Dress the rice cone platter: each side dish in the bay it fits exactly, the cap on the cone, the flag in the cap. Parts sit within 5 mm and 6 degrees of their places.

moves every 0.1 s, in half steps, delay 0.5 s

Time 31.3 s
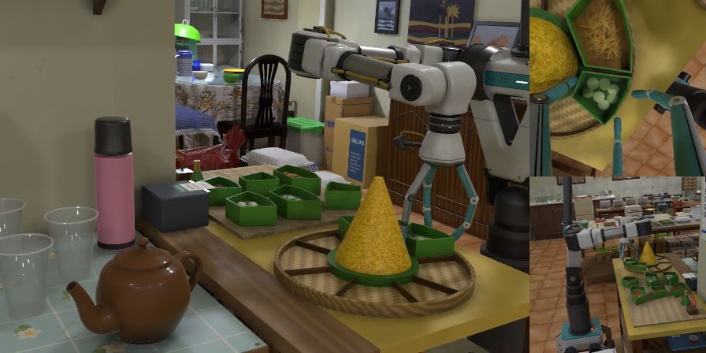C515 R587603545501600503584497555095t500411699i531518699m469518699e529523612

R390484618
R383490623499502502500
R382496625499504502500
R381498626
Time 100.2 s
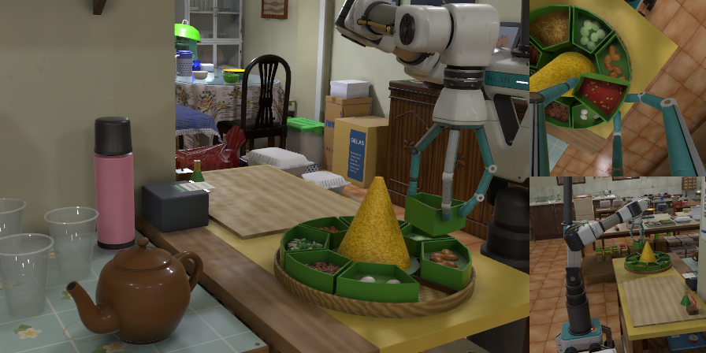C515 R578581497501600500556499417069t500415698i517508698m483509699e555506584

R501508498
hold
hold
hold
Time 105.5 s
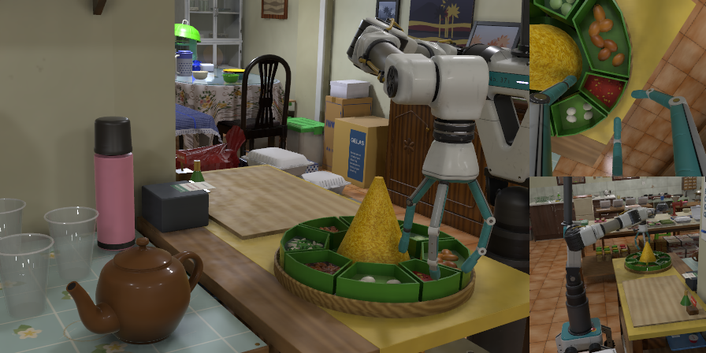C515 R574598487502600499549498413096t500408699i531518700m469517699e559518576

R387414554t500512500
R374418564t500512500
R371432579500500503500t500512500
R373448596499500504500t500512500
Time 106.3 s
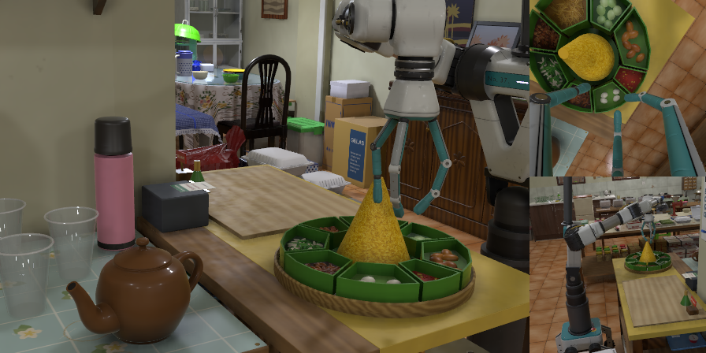C515 R556575495501600498549498413057t500438699i518510700m481511700e552506586

R408504643t500512500e444494642
R413508644499500504500t500512500
R416512646t500512500
R419516646499500504500t500503499i495497498m505497498
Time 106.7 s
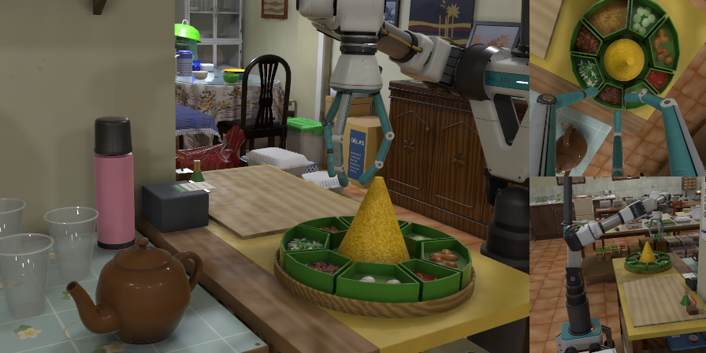C515 R536568511499600497549498413046t500454699i518510700m481510700e540502602

R420518647t500512496i482490493m519490493
R422520648499500504500t500504500i501501500m500501500
R425522651t500508499i495497499m505497499
R427524652499500504500t500498502i511506504m489506504
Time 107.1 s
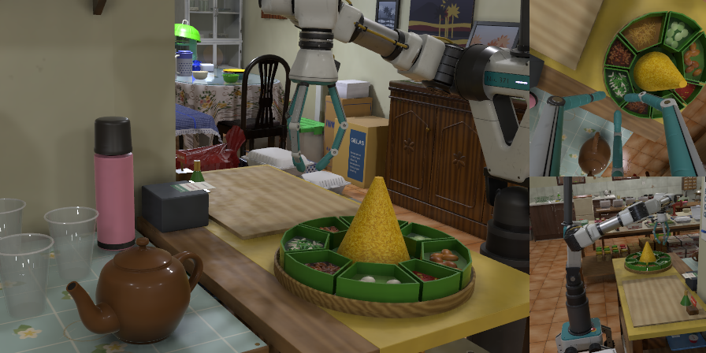C515 R520569533497600496549498413036t500469700i518510700m481510700e530501625

R427526652t500498501e507528634
R428526650499500504500m493504502
R429526651
R431528650499500504500
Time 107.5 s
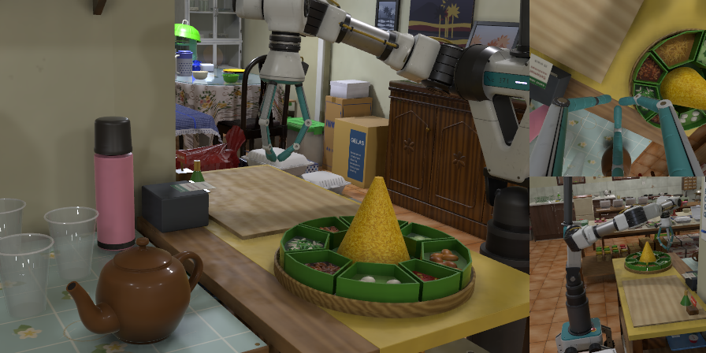C515 R507572556495600495549498413010t500482697i507504695m493504695e526503648

R431528653
R431528653499500504500
R431528653
R431528650499502504500e538536587
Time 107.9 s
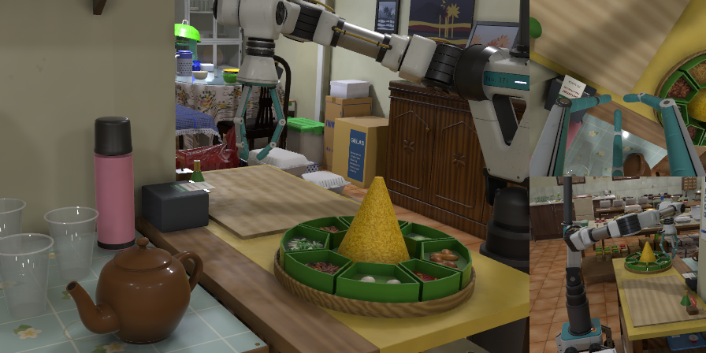C515 R493576583493600494549498413028t500479699i518510699m483510699e527509675

R435528643
R438526636
R446522622500500503500
R454520605
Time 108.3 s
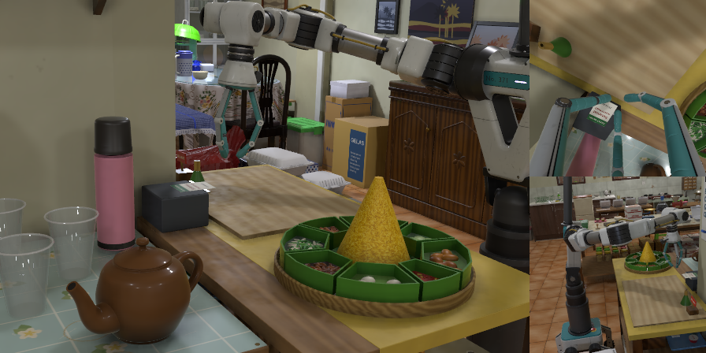C515 R482581604491599493549498413028t500479699i518510699m482510699e530514688

R463514585
R472510566
R480506547
R488504531
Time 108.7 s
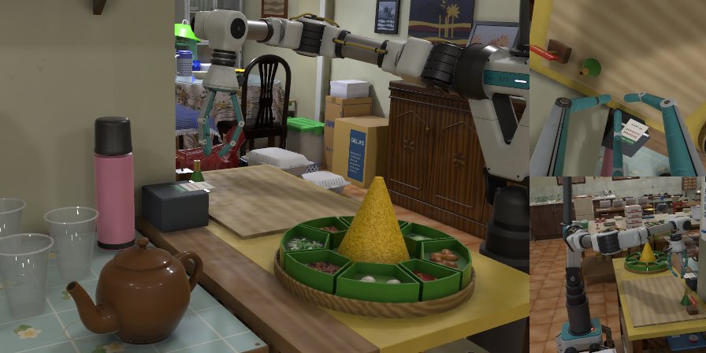C515 R470586629490599492549498413028t500479699i518510699m482510699e537520704

R494500518
hold
hold
hold
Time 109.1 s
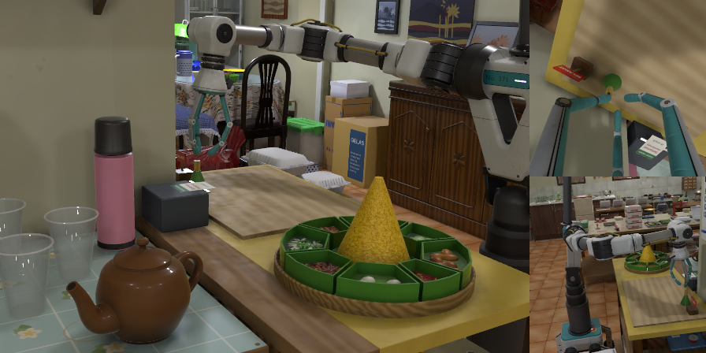C515 R464589642489599492549498413028t500479699i518510699m482510699e539523707

hold
hold
hold
R505496496
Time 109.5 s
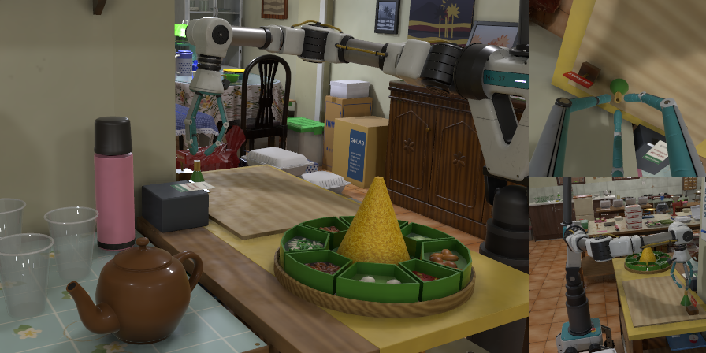C515 R462590646489599492549499413028t500479699i518510699m482510699e540523708

hold
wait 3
R501508498
R500520497
R498534496
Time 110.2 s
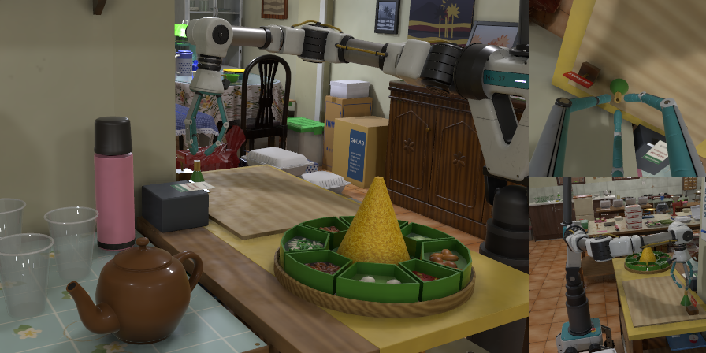C515 R462589646489599492549499413028t500479699i518510699m482510699e539523708

R498540496500500503500
R499536494
R501530496
R500518497
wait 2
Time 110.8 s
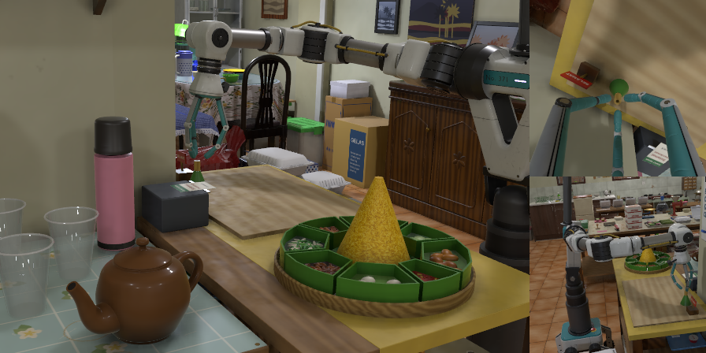C515 R462592646489599492549499413028t500479699i518510699m482510699e539524708

hold
hold
Rt500505500i495498500m505497500
Rt500511500i491495500m509494500
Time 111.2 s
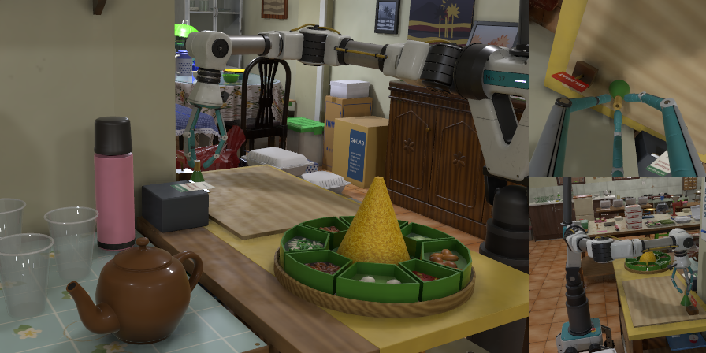C515 R461598645488599493549499413028t500479699i518510699m482510699e539525708

Rt500501500i498499500m502499500
Rt500505498i493496497m507496497
Rt500502499i498499499m503499499
Rt500508499i492496498m508495498
Rt500509498i490494497m510494497
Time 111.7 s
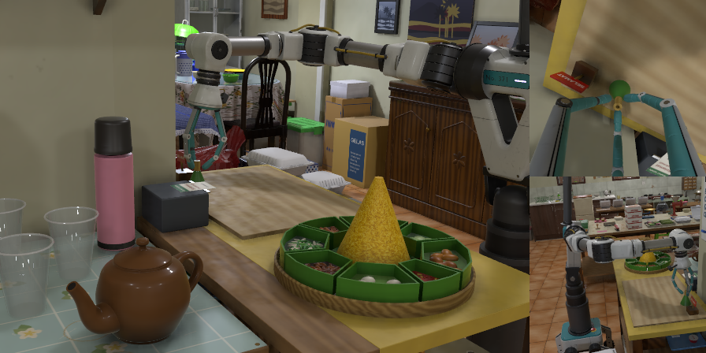C515 R461598645488599493549499413023t500482699i516509699m484509699e539526708

Rm511494496
R503490500
R504476498t500507498i490494496
R505452496
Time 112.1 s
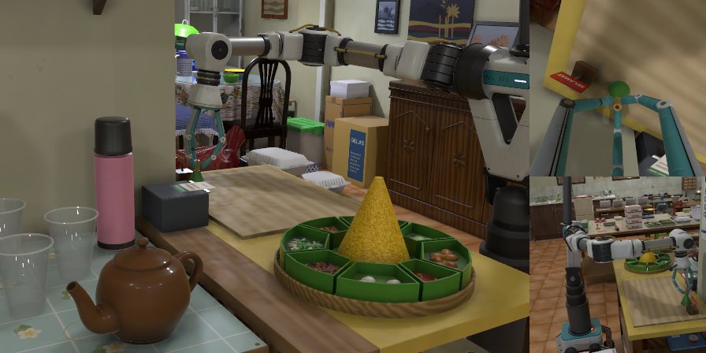C515 R461598645488599493549499413013t500487699i511507698m489506699e539526708

R510428490
R522410476
R536398457500498500500
R555398431
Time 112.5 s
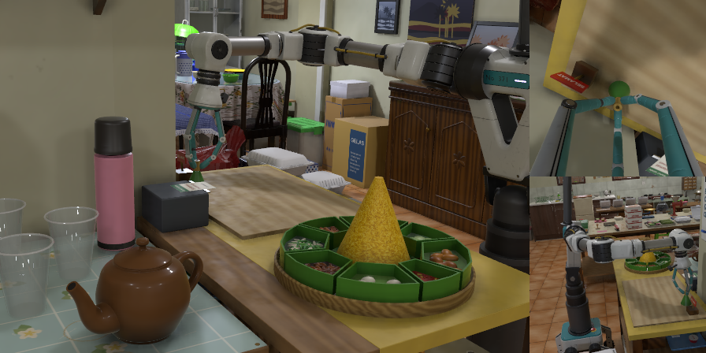C515 R461598645488599493549499413011t500488699i510506699m490506699e539526708

R571404406e490456470
R587420388501498498500e485450462
R595434376
R601444371501496498500
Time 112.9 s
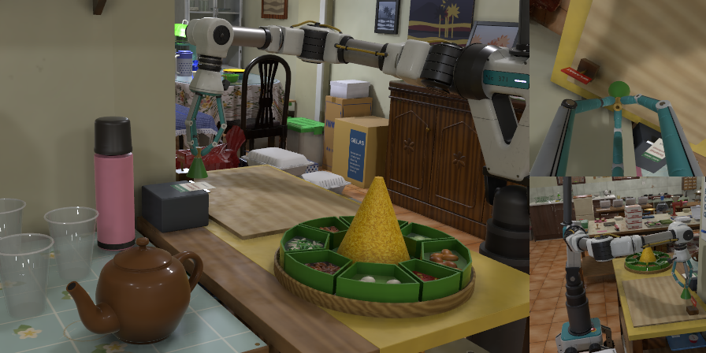C515 R462588643488599492549499413011t500488699i510506699m490506699e539524708

R602450369498496499500
R602454366498496499500i489495496
R604456368498496499500e476460428
R604456368e477454419
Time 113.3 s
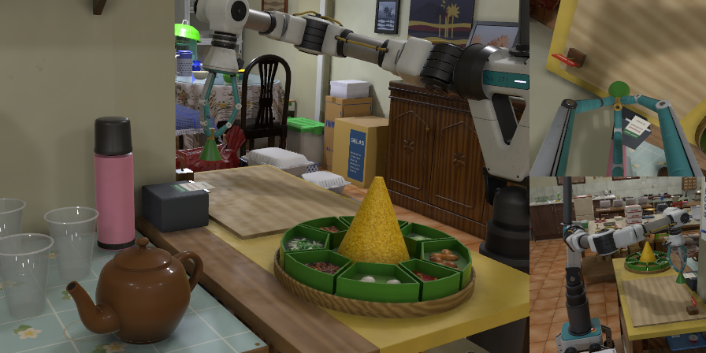C515 R473574629488599492550500413011t500488699i510506699m490506699e537517704

R604456368498496499500e480450411
R604456368498496499500
R602458366498496499500
R602460366500496500500
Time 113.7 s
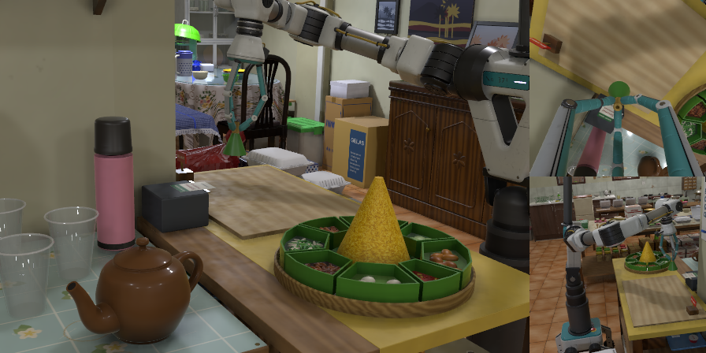C515 R488566608488599492551499414011t500488699i510506699m490506699e534511695

R603462365500496500500
R605466366500496500500e501456380
R605468366498496499500e508458377
R605472366498496499500e515462375
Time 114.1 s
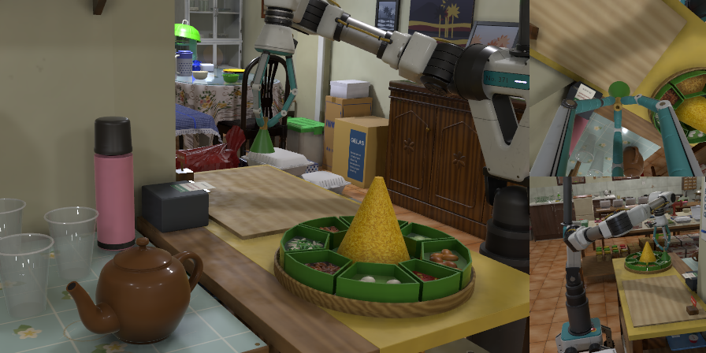C515 R504559587488599492553499415011t500488699i510507699m490506699e531503681

R605476366498496499500e520468371
R604484368498496499500m511495496e525474370
R600490370
R591498381498496499500
